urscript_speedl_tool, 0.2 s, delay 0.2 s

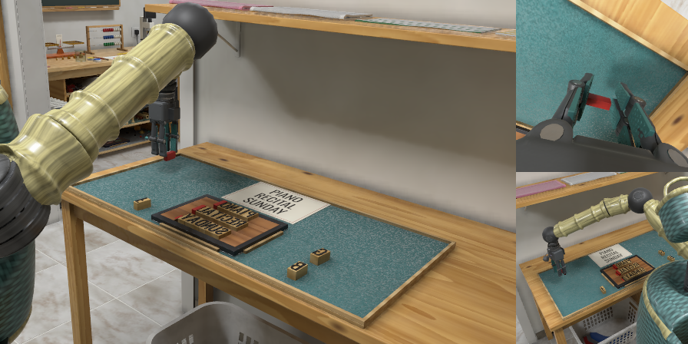R -263 508 1608, 0 100 -2, 50 2 87, 39. Camera 601, 1 34 94, 100 -4 0

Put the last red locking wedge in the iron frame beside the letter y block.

speedl(in_tool([-0.210, -0.202, 0.012, 0.09, 0.01, 0.15]), a=5)
rq_move(189)
